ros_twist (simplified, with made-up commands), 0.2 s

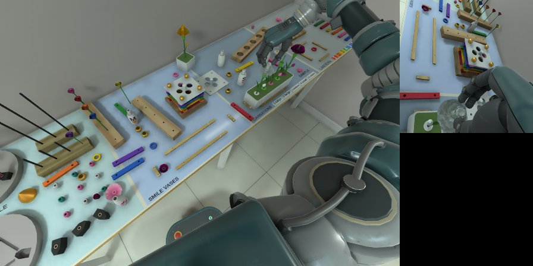R 475 -491 221, 0 0 -100, 29 96 0, 22, tips 15 28 124, 24 65 125, 7 65 125, -10 41 66, -22 39 59. Base. Head -26 60. Camera 112 -35 618, 45 -21 -87, -43 -90 0

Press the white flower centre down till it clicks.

twist: {linear: {x: -0.006, y: -0.001, z: -0.006}, angular: {x: 0.00, y: 0.00, z: 0.00}}
gripper: {position: 0.013}
thumb: {thumb_x: 0.000, thumb_y: 0.020, thumb_z: 0.000}
index: {index_x: 0.000, index_y: -0.015, index_z: 0.000}
middle: {middle_x: 0.000, middle_y: -0.015, middle_z: 0.000}
ring: {ring_x: 0.000, ring_y: 0.000, ring_z: 0.000}
little: {little_x: 0.000, little_y: 0.000, little_z: 0.000}
cmd_vel: {linear: {x: 0.000, y: 0.000}, angular: {z: 0.00}}
head: {pan: 0.00, tilt: 0.00}
